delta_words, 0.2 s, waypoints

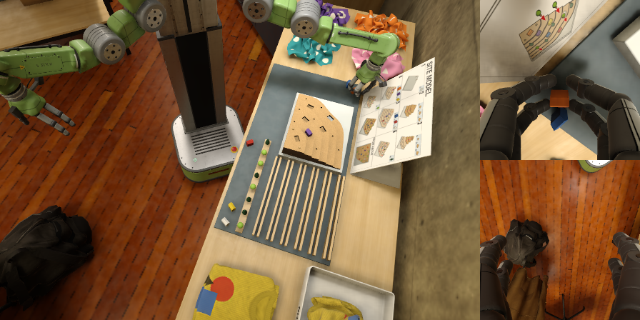R -625 806 516, 0 100 0, 96 0 -27, 126, tips 18 -74 147, 18 74 147, -18 74 147, -18 -74 147. L 532 985 809, -1 100 0, -90 -1 -44, 10, tips 18 14 144, 18 -12 144, -18 -19 146, -18 19 146. Base. Camera 1028, 1 90 43, 100 -1 0

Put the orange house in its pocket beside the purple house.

R right 0 tipaway 0 L left 7 up 17 near 6 cw 3 open 11t500504502i500493503m500500501r500501501 B500500500
